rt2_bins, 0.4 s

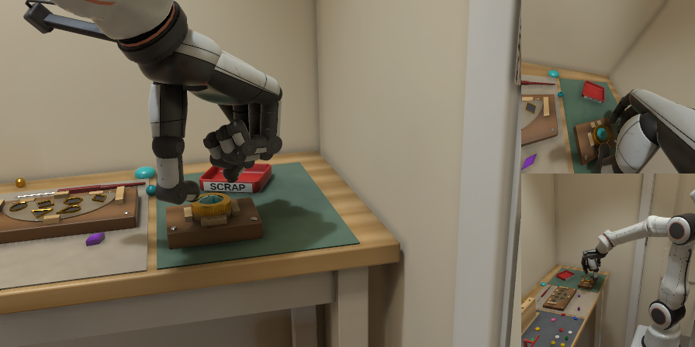R 501 -255 49, 1 -1 -100, 74 -67 1, 28, tips 23 32 155, 23 101 157, 9 62 106, -14 57 94, -30 55 85. Camera -144 -270 289, 94 -5 -33, -8 -100 -6

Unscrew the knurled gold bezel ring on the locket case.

0 125 133 124 128 128 128 203 128 128 128 128 128 128 128 128 128 128 128 128 128 128 128
